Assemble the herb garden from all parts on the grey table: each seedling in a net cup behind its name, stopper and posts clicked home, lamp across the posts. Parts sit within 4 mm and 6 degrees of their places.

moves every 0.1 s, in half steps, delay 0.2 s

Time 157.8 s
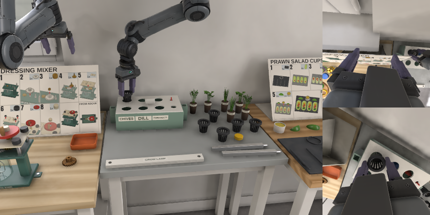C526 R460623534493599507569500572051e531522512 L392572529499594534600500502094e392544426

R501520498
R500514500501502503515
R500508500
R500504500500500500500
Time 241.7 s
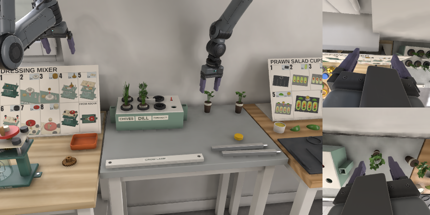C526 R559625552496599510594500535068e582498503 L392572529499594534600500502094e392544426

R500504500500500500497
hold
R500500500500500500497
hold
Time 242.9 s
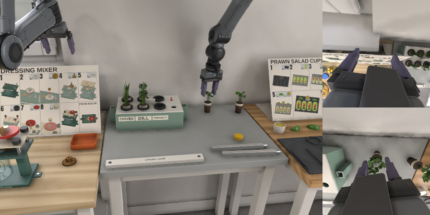C526 R559628552496599510594500535049e580499503 L392572529499594534600500502094e392544426

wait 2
R498482499
R495462498
R484442497500496500500e523462497
R469428495500490500500e525454498
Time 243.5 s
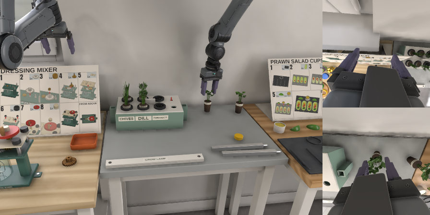C526 R558624551496599510593500536048e583496502 L392572529499594534600500502094e392544426

R448426489500486500500
R431434484498482499500
R416446481498480499500
R410456481500478500500
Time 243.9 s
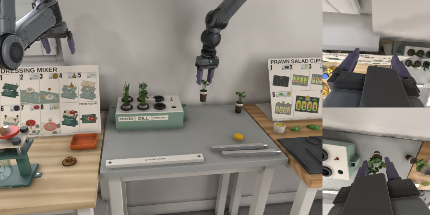C526 R547609549496599510589500545048e587488502 L392572529499594534600500502094e392544426

R404466478500476500500e478494529
R402474479500478500500e467498538
R402478479500478500500e460506539
R403482477497478501500e456508539
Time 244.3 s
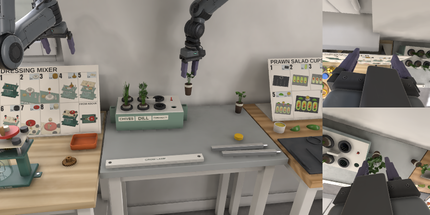C526 R527601545494599509580499559048e582487508 L392572529499594534600500502094e392544426

R404486478497480501500
R408490480500484500500
R421502479500490500500
R440512486
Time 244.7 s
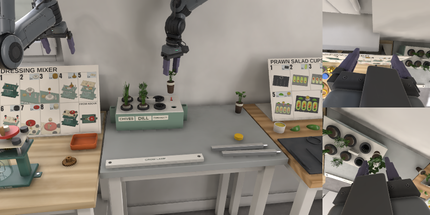C526 R506597540493599508571500571048e572489516 L392572529499594534600500502094e392544426

R464518492
R484518497
R496512498
hold
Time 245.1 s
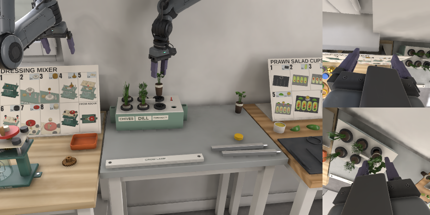C526 R497601538493599507570500572048e565494519 L392572529499594534600500502094e392544426

hold
R500514500e495502502
R499528502500498500500e490508502
R499536502e489516499
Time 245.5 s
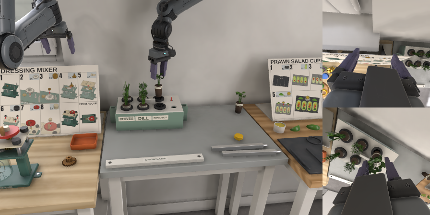C526 R496602538493599507570500572048e564494519 L392572529499594534600500502094e392544426

R500538500e491520496
R499536497e491518496
R500530500e491516496
R500524500e493512497
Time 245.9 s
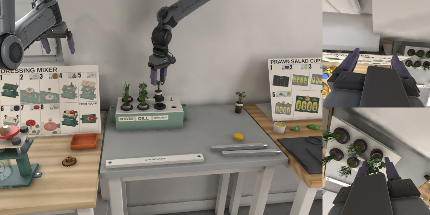C526 R496611538493599507569500572048e561498519 L392572529499594534600500502094e392544426

R500518500502500501519e495508498
R500510500
R500504500
hold
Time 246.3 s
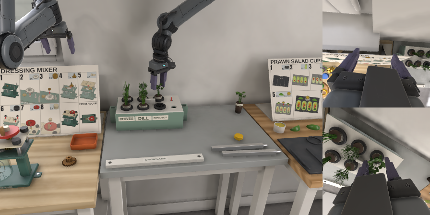C526 R496615538492599508569500572048e560500518 L392572529499594534600500502094e393543426

hold
hold
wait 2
R502482501
R506462501
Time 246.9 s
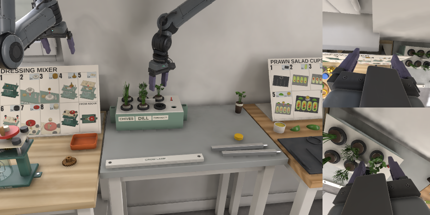C526 R496615538492599508569500572067e560500518 L392572529499594534600500502094e393543426

R524444505498502499500
R548434506498504499500
R572446511498506499500
R592468511496506498500e563458472
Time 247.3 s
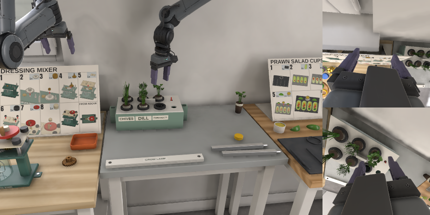C526 R502603539493599508570500571067e568494517 L392572529499594534600500502094e393543426

R602490513496508498500e559464468
R603504514496508498500
R604514512497508497500
R603518514497508497500
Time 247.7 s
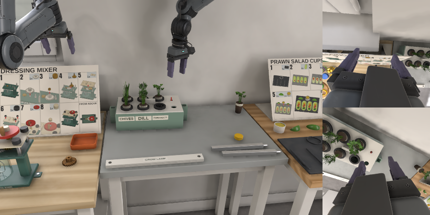C526 R523600542494600505574501567067e581486510 L392572529499594534600500502094e392544426

R603520514496510498500
R602518513496510498500e526490472
R602518513499508497500e521490479
R603518514499508497500e517494481
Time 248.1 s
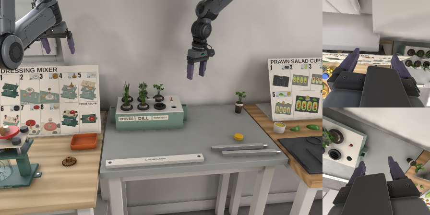C526 R546604544496600503578501562067e588485503 L392572529499594534600500502094e393543426

R604520512497510497500e512498483
R604518512497510497500e507502490
R602520513496508498500e502506496
R602522513498508499500e498510499
